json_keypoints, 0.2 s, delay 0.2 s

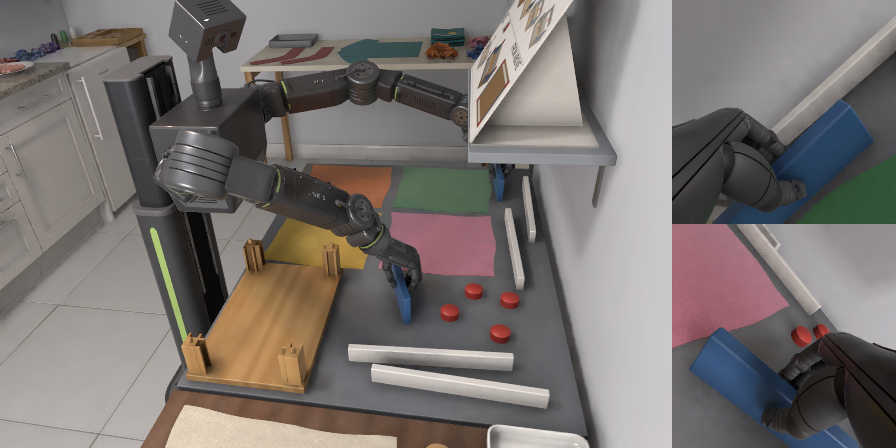R 521 -247 43, 0 0 -100, 96 28 0, 13, tips 12 23 105, 18 49 105, 3 48 106, -10 48 103, -24 47 92. L 736 251 43, 0 0 -100, -100 3 0, 10, tips 13 -26 105, 18 -48 106, 3 -48 106, -11 -47 103, -24 -46 92. Base. Camera 611 -1104 713, -21 83 -52, 98 20 -7
{"right": {"points": [520.7, -247.3, 162.5, 504.9, -251.6, 42.5, 536.4, -242.5, 42.5], "thumb": [12.3, 22.9, 105.0], "index": [17.6, 48.8, 105.2], "middle": [3.4, 47.7, 105.7], "ring": [-10.5, 48.2, 102.7], "little": [-23.6, 47.2, 91.8]}, "left": {"points": [735.5, 250.8, 163.2, 720.7, 251.7, 43.2, 750.5, 250.9, 43.3], "thumb": [13.2, -25.6, 105.0], "index": [17.6, -48.4, 105.5], "middle": [3.4, -47.7, 105.6], "ring": [-10.7, -46.6, 103.0], "little": [-23.7, -46.2, 91.9]}, "base": [0.0, 0.0, 0.000]}

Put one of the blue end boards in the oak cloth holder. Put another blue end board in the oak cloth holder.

{"right": {"points": [520.8, -247.4, 162.2, 511.2, -249.9, 42.2, 530.4, -244.3, 42.3], "thumb": [12.2, 25.1, 104.1], "index": [17.7, 43.8, 105.5], "middle": [3.4, 50.1, 105.4], "ring": [-10.4, 48.8, 102.6], "little": [-22.9, 45.2, 92.1]}, "left": {"points": [735.6, 250.9, 163.1, 725.7, 251.6, 43.1, 745.7, 251.0, 43.1], "thumb": [16.2, -58.6, 90.0], "index": [17.1, -33.2, 98.5], "middle": [3.8, -37.8, 100.6], "ring": [-9.7, -43.9, 101.3], "little": [-22.7, -43.4, 90.9]}, "base": [0.1, -0.1, 0.000]}
